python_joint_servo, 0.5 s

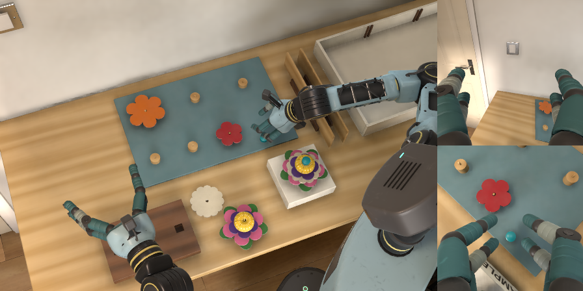R joints 23 70 -37 131 46 -70 136, 463 -251 94, 52 8 -85, 14 -99 0, 31, tips 19 -24 131, 19 24 131, -19 24 131, -19 -24 131. L joints 41 77 -12 129 -120 42 -55, 538 245 472, 93 -37 -7, -37 -93 -1, 112, tips 19 66 131, 19 -66 131, -19 -66 131, -19 66 131. Torso joints 680. Base. Camera 150 486 1476, 24 -39 -89, -82 -56 3
right.servo_j([0.407, 1.219, -0.644, 2.292, 0.804, -1.227, 2.374])
right.gripper.move(0.031)
right.move_thumb(0.019, -0.024, 0.131)
right.move_index(0.019, 0.024, 0.131)
right.move_middle(-0.019, 0.024, 0.131)
right.move_ring(-0.019, -0.024, 0.131)
left.servo_j([0.712, 1.352, -0.205, 2.252, -2.093, 0.725, -0.956])
left.gripper.move(0.112)
left.move_thumb(0.019, 0.066, 0.131)
left.move_index(0.019, -0.066, 0.131)
left.move_middle(-0.019, -0.066, 0.131)
left.move_ring(-0.019, 0.066, 0.131)
torso.move(0.680)
base.move(0.000, 0.000, 0.000)

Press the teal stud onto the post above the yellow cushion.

right.servo_j([0.369, 1.194, -0.675, 2.266, 0.726, -1.200, 2.399])
right.gripper.move(0.032)
left.servo_j([0.712, 1.352, -0.205, 2.252, -2.094, 0.725, -0.955])
